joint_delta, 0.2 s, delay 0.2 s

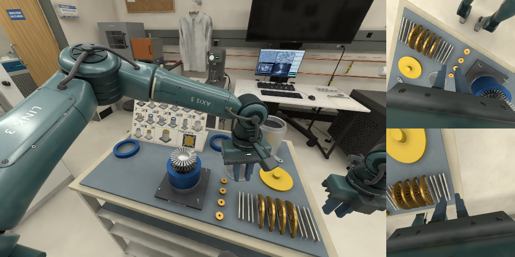R joints 89 72 -98 112 -94 80 45, 405 -333 117, 1 2 -100, -7 -100 -2, 21. L joints 110 5 -109 91 -67 68 -90, 411 -66 194, -2 -11 -99, -20 97 -10, 21. Torso joints 462. Base. Head 11 34. Camera 116 17 548, 81 16 -57, 20 -98 0

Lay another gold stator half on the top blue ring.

R501499500502497502507500 L433324477341446504439500 B500500500
